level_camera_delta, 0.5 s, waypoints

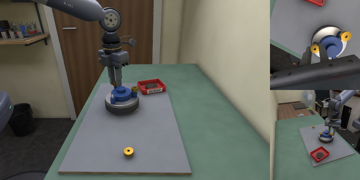R -81 270 590, 2 100 0, 77 -1 -64, 23. Camera 365, -1 46 89, 100 3 0

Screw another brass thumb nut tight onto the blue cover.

R499501500500499501513
